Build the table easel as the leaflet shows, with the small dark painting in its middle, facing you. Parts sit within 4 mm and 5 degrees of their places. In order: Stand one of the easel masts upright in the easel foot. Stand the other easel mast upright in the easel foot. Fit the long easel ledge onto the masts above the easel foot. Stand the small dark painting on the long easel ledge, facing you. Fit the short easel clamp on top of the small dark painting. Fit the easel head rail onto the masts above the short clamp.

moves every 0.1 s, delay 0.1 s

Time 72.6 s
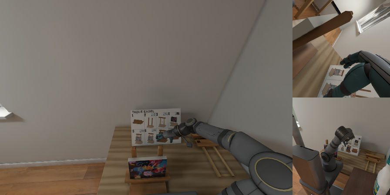C533 R530645343488598518402486512075t513495605i518583605m503584606e571566266

R543515514500523498500
R545515514500523499500
R547515514500523499500
R550514514499523499500
R553514515499523499500
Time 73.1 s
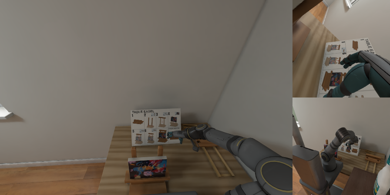C533 R550652349497598521412488546076t513495605i518583605m503584606e574567264

R555514515499523498500
R557514515499523498500
R559514515499523498500
R560514515499523499500
R560514515499523499500
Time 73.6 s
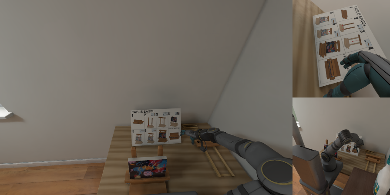C533 R575658355506598518433490574076t513495605i518583605m503584606e578571266

R560514515499523499500
R560514515499523498500
R560514515499523498500
R560514515499523498500
R560516516499523499500
